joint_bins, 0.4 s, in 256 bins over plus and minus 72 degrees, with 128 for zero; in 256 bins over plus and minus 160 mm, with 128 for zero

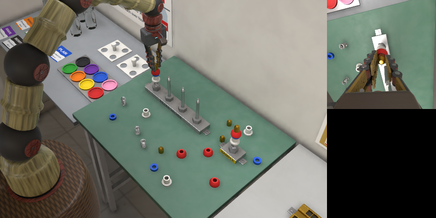R joints -15 28 23 76 0 52 -65, 674 175 162, 0 0 -100, 99 -17 0, 19. Torso joints 273. Base. Camera -88 -809 1203, 43 53 -73, 76 -65 -3

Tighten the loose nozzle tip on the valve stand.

128 128 128 128 128 128 213 0 128 128 128 128
